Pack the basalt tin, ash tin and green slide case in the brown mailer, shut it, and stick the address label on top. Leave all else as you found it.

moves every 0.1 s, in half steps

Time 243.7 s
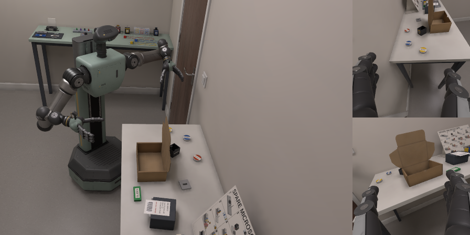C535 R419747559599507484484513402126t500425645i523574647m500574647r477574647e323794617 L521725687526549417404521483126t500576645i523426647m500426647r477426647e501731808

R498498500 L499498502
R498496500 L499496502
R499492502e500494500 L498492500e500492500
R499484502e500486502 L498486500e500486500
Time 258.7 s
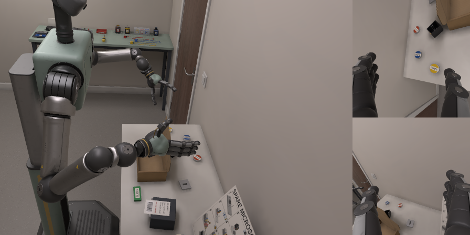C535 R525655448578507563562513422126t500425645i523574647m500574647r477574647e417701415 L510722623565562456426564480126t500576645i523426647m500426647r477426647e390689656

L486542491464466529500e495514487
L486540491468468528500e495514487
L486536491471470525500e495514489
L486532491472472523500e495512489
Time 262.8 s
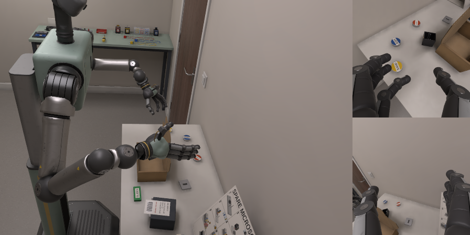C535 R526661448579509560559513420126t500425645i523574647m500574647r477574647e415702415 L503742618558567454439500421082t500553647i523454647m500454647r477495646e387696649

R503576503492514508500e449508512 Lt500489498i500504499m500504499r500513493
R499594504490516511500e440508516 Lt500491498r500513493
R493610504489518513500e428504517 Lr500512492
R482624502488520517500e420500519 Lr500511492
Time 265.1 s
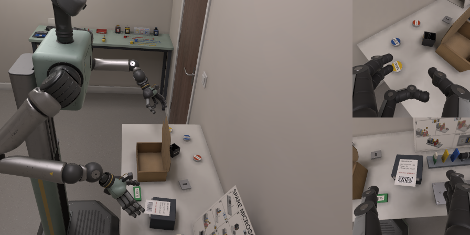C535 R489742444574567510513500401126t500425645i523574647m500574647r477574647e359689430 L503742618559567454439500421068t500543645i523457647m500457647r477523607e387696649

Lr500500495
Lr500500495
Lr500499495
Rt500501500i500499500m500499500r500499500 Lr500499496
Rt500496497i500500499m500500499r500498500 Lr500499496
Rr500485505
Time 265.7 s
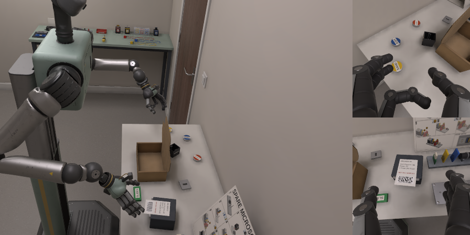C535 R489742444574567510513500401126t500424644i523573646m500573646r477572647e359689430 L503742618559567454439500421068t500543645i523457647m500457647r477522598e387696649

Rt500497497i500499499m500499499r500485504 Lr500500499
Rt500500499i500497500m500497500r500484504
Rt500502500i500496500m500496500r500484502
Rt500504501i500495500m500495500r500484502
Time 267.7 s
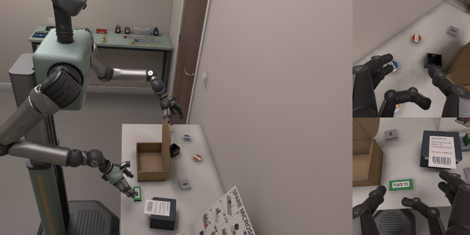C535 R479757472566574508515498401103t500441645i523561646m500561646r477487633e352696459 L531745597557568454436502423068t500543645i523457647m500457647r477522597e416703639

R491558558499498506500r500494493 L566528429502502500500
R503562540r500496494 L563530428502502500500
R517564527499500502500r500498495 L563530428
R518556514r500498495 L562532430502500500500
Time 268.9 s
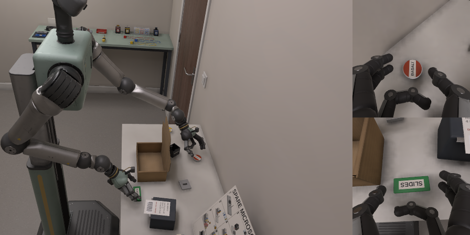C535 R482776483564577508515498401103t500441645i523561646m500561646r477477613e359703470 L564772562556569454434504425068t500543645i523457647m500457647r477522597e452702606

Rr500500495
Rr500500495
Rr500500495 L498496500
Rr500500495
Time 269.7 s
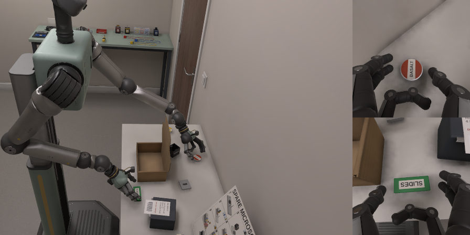C535 R482776483564577508515498401103t500441645i523561646m500561646r477478601e359703470 L565777561556569454434504425068t500543645i523457647m500457647r477522597e454700603

L506522492
L504518493
L503510495
hold
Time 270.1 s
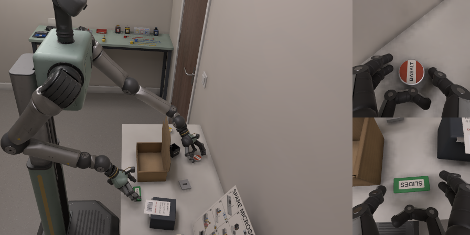C535 R482776482564577508515498401103t500441645i523561646m500561646r477478597e359703470 L567782559556569454434504425068t500543645i523457647m500457647r477522597e459697599

hold
hold
hold
Lt500490500m500510500
Lm500511501
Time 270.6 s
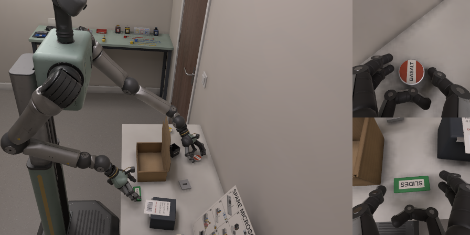C535 R482776483564577508515498401103t500441645i523561646m500561646r477478597e359703470 L567782559556569455434504425061t500540645i523457647m500461647r477522597e459697599

Lm500510501
Lm500510500
Lm500510500
Lt500498500m500511499
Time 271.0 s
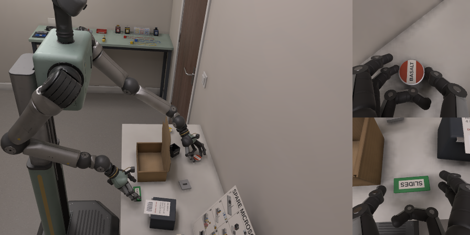C535 R482776483564577508515498401103t500441645i523561646m500561646r477478597e359703470 L567782559556569455434504425047t500534645i523457647m500469648r477522597e459697599

Lt500497500m500511499
Lt500495500m500511498
Lt500492500
Lt500490499
Lt500488499
Lt500487497
L498496500
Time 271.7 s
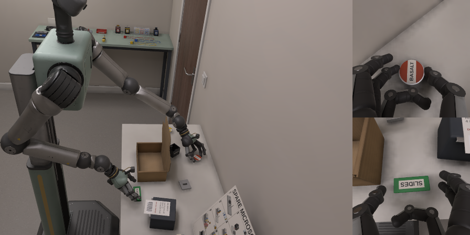C535 R482776483564577508515498401103t500441645i523561646m500561646r477478597e359703470 L567781559556569454434504425045t500533646i523457647m500470648r477522597e459697599

L495482503
L489460507
L477434516
L465420527e444528560
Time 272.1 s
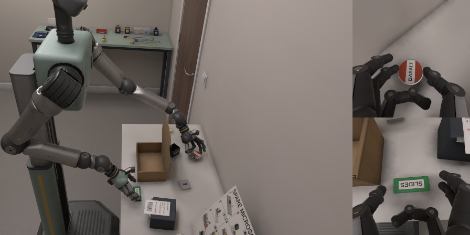C535 R482776482564577508515498401103t500441645i523561646m500561646r477478597e359703470 L565774561556569455434504425045t500531645i523457647m500469648r477522597e452702605

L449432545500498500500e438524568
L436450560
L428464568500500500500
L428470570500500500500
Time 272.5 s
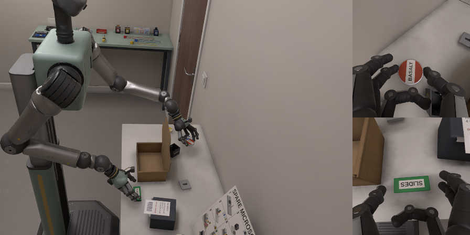C535 R482776483564577508515498401103t500441645i523561646m500561646r477478597e359703470 L554763572556570456435504424045t500531645i523457647m500469648r477522597e436707620

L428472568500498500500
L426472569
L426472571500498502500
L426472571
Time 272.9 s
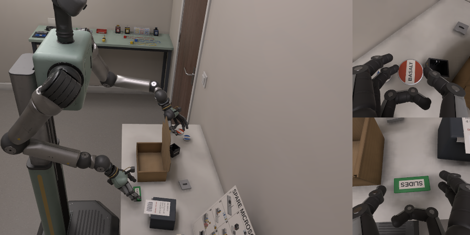C535 R482776483564577508515498401103t500441645i523561646m500561646r477478597e359703470 L538757587557570457436505423045t500531645i523457647m500469648r477522597e420707632

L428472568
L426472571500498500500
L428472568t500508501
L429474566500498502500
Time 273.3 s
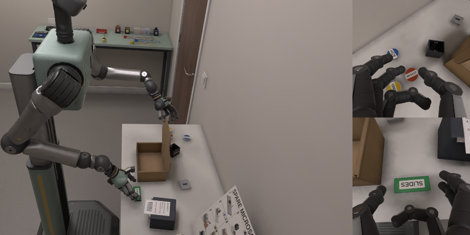C535 R482776483564577508515498401103t500441645i523561646m500561646r477478597e359703470 L520750605557571459438505422025t500524643i523457647m500481646r477522597e404702643

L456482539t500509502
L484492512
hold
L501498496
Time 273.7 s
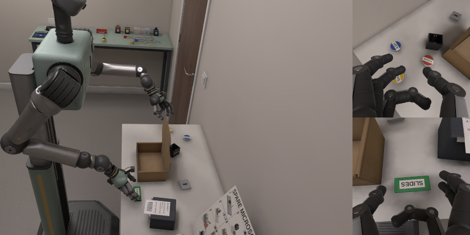C535 R482776483564577508515498401103t500441645i523561646m500561646r477478597e359703470 L514748611557571459438504421033t500532645i523457647m500481646r477522597e399700646

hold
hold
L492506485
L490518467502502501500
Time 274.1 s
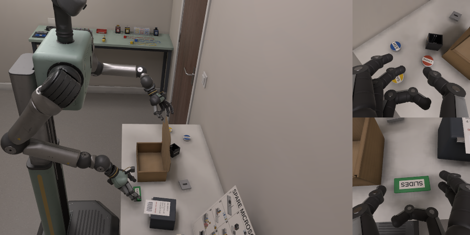C535 R482776483564577508515498401103t500441645i523561646m500561646r477478597e359703470 L514749609557571459438504421033t500532645i523457647m500481646r477522597e399700646

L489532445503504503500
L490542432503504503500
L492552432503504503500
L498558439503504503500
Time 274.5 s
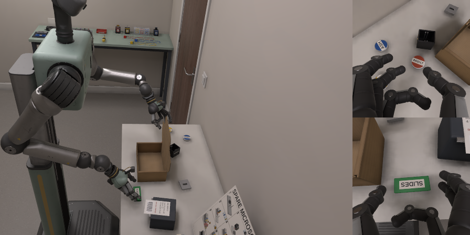C535 R482776483564577508515498401103t500441645i523561646m500561646r477478597e359703470 L512758597554574459436504423033t500532645i523457647m500481646r477522597e400705640

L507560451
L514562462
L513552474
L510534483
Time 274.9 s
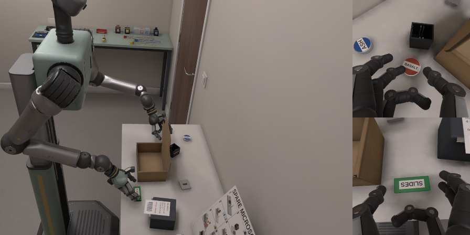C535 R482776483564577508515498401103t500441645i523561646m500561646r477478597e359703470 L514770589552574458435503424033t500532645i523457647m500481646r477522597e403710632

L504516493
hold
hold
hold
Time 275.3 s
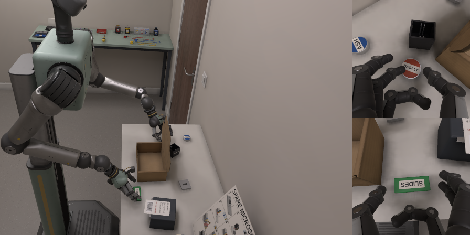C535 R482776483564577508515498401103t500441645i523561646m500561646r477478597e359703470 L516774587553574459435504424033t500532645i523457647m500481646r477522597e404711631

L500498498500502500500t500505500m500496501
Lt500510500m500488502
hold
Lm500489501
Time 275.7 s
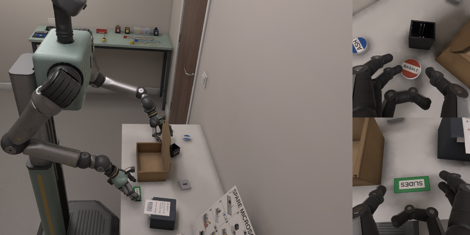C535 R482776483564577508515498401103t500441645i523561646m500561646r477478597e359703470 L516774587552574458434504425048t500539645i523457647m500473648r477522597e404711631

Lm500490500
Lm500490499
Lm500490499
Lm500493499
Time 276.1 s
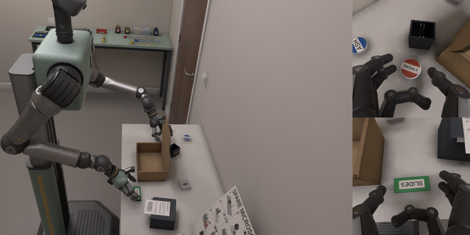C535 R482776483564577508515498401103t500441645i523561646m500561646r477478597e359703470 L516774587552574458434504425062t500542645i523457647m500462647r477522597e404711631

hold
hold
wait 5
L501510498
L503522495
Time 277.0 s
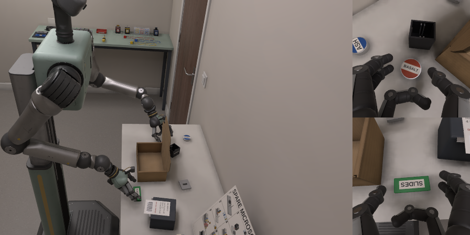C535 R482776483564577508515498401103t500441645i523561646m500561646r477478597e360703470 L516775587552574458434504425067t500542645i523457647m500458647r477522597e405711631

L504528493
L508524492
L508520492
L505514495
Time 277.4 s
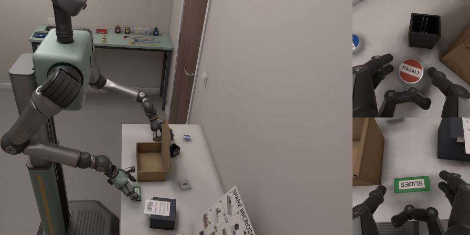C535 R482776483564577508515498401103t500441645i523561646m500561646r477478597e359703470 L518781586552574458434503425067t500542645i523457647m500458647r477522597e407712628

L500508498
hold
Lt500501500
Lt500502500
Lm500510500
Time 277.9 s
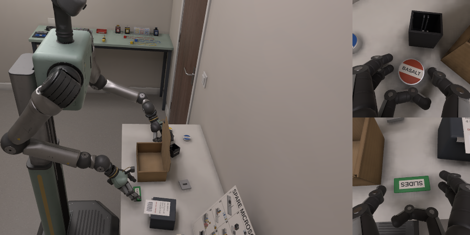C535 R482776483564577508515498401103t500441645i523561646m500561646r477478597e359703470 L518782586552574458434503425067t500542645i523457647m500458647r477522597e407712627

Lt500498500m500511501
Lt500486500m500510501
Lm500510501
L500498498m500510500
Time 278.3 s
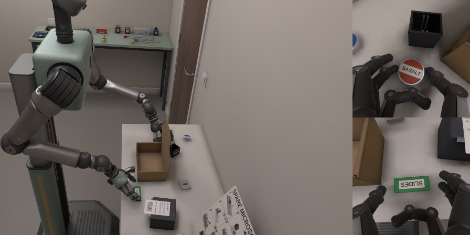C535 R482776483564577508515498401103t500441645i523561646m500561646r477478597e359703470 L518782586552574458434503425049t500535645i523457647m500469648r477522597e407712627

Lm500511499
Lm500513498
hold
Lt500494499
Lm500511498
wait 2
L494480501
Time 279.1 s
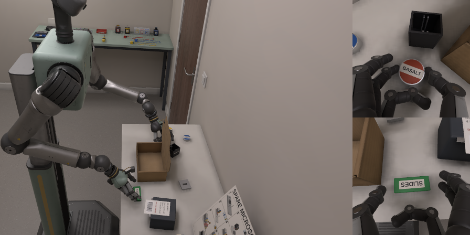C535 R482776483564577508515498401103t500441645i523561646m500561646r477478597e359703470 L518781586552574458434503425046t500534646i523457647m500470648r477522597e407712627

L489458505
L480434511
L466416512
L442418505502498500500
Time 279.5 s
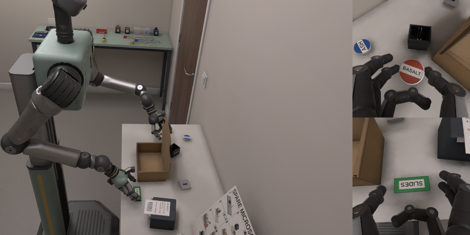C535 R482776483564577508515498401103t500441645i523561646m500561646r477478597e359703470 L512766588553574459435504424046t500534646i523457647m500470648r477522597e402710632

L422430492500494500500
L414444475500494500500e424482520
L418450457500494500500e432486510
L435464431500492502500e446502482
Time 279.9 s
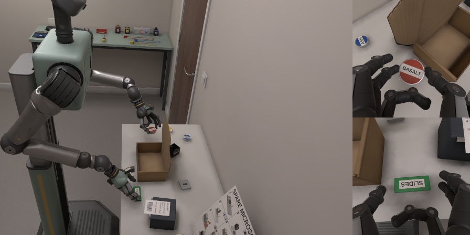C535 R482776483564577508515498401103t500441645i523561646m500561646r477478597e359704470 L495755582554575462439504421046t500534646i523457647m500470648r477522597e386706637

L454480410500492500500e463520455
L472494398500492500500e475532436
L483502393500492500500e482536424
L491504389500492500500e487532419
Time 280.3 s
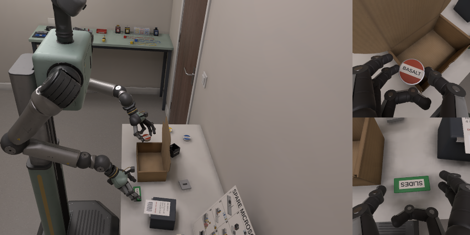C535 R482776483564577508515498401103t500441645i523561646m500561646r477478597e359704470 L490754563556575465443504418046t500534646i523457647m500470648r477522597e380712624

L493506391500494500500e495528425
L495508392500494500500e508524437
L497510398500492500500e523520449
L496508423
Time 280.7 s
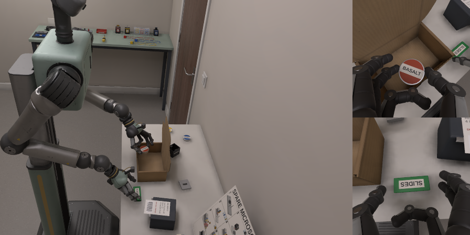C535 R482776482564577508515498401103t500441645i523561646m500561646r477478597e359704470 L489756539557575468447504415046t500534646i523457647m500470648r477522597e382718610

L496506449502496500500
L498502476
L499500494
hold
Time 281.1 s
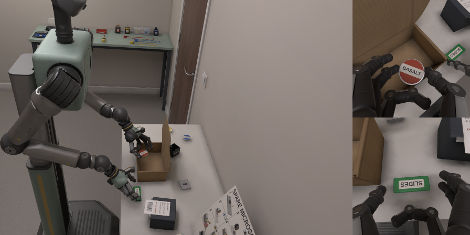C535 R482776482564577508515498401103t500441645i523561646m500561646r477478597e359704470 L488757532558576469449504414046t500534646i523457647m500470648r477522597e385719606

hold
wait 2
L500498502
hold
L500500500
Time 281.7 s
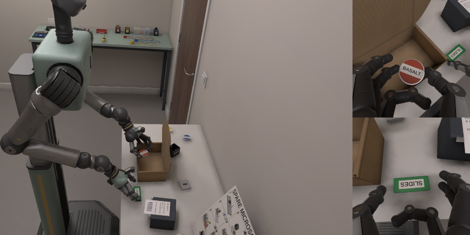C535 R482776482564577508515498401103t500441645i523561646m500561646r477478597e359704470 L488757532558576469449504414046t500534646i523457647m500470648r477522597e385719607

L500500500
hold
R500500500 L502500500
R504510499 L511514493503500505500
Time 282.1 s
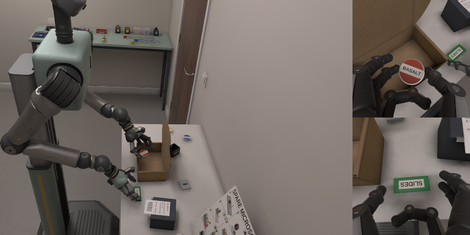C535 R482776483564577508515498401103t500441645i523561646m500561646r477478597e360704470 L489757532557576469449504414046t500534646i523457647m500470648r477522597e385719606

R510518498500498500500 L522532487507498513500
R512522499 L534548480510498518500
R512522499502498500500 L542558476513498522500
R508520500 L542558476513498520500
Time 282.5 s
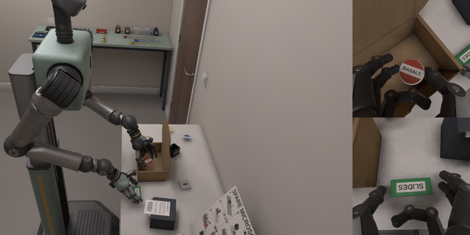C535 R485782482564577509517498401103t500441645i523561646m500561646r477478597e363706470 L497769528547585477449504414046t500534646i523457647m500470648r477522597e395722596

R506514501 L536554477510500516500
R502506501 L525546484507500513500
L518536490504498507500
L511526493e520498489
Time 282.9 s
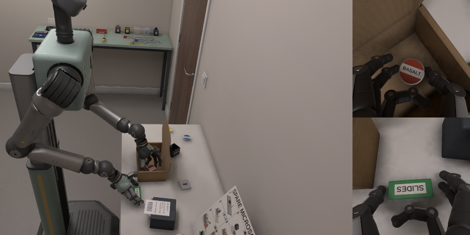C535 R486783482564577510517499401103t500441645i523561646m500561646r477478597e364707469 L502778525540590481450504414046t500534646i523457647m500470648r477522597e404722587

L507518496500500500500
hold
L500502500
hold
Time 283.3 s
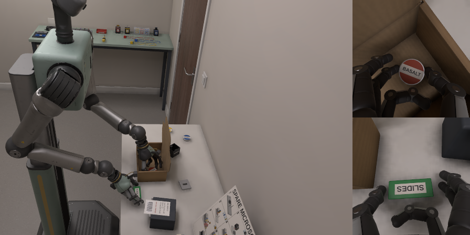C535 R485783482564577510517499401103t500441645i523561646m500561646r477478597e364707469 L503781524539590481450504414045t500534646i523457647m500471648r477522597e406722586

hold
hold
hold
L496498501
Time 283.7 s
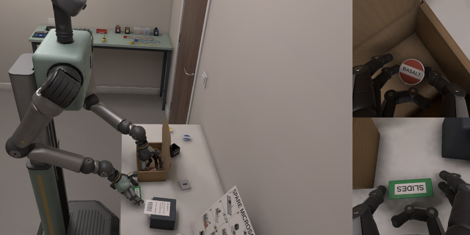C535 R485783482564577510517499401103t500441645i523561646m500561646r477478597e364707469 L503781524539590481450504414045t500534646i523457647m500471648r477522597e406722586

hold
hold
hold
Lt500513499i500502500m500488500
Lt500520499m500487501
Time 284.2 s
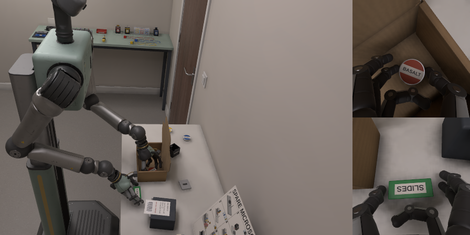C535 R485783482564577510517499401103t500441645i523561646m500561646r477478597e364707469 L503781524539590481450504414053t500538645i523457647m500467649r477522597e406722586

Lt500521499m500485501
Lt500508499m500491499
Lt500496500m500498498
Lt500491500m500501498
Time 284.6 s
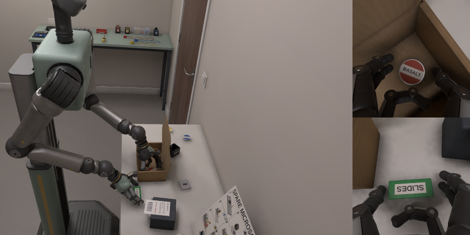C535 R485783482564577510517499401103t500441645i523561646m500561646r477478597e364707469 L503781524539590481450504414076t500550645i523458647m500456648r477522597e406722586

Lt500491500m500503498
Lm500502499
hold
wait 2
Rt500510500m500492500
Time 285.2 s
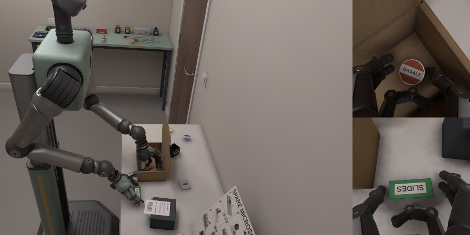C535 R485783482564577510517499401102t500441645i523561646m500561646r477478597e364707469 L503781524539590481450504414065t500542645i523458647m500459647r477522597e406722586

Rm500485502
Rm500485501
Rt500505500m500485500
Rt500504500m500485500
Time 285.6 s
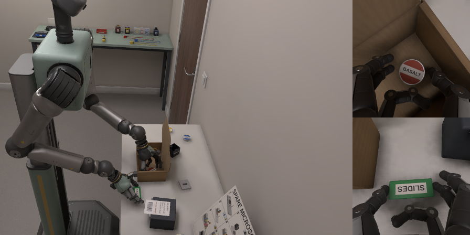C535 R485783482564577510517498401082t500448645i523561646m500548647r477478597e364707469 L503781524539590481450504414064t500541645i523458647m500459647r477522597e406722586

Rt500506500m500485499
Rt500509501m500485499
Rt500512501
Rt500514501
Rt500515501
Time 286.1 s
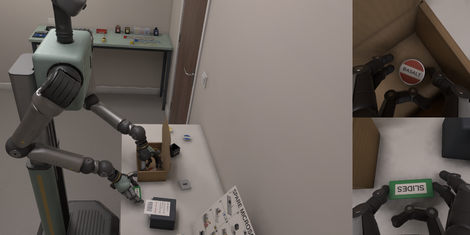C535 R485783483564577510517499401081t500449645i523561646m500548647r477478597e364707469 L503781524539590481450504414064t500541645i523458647m500459647r477522597e406722586

Rt500516501
hold
R498496500 L496496501
R496482499 L491482504
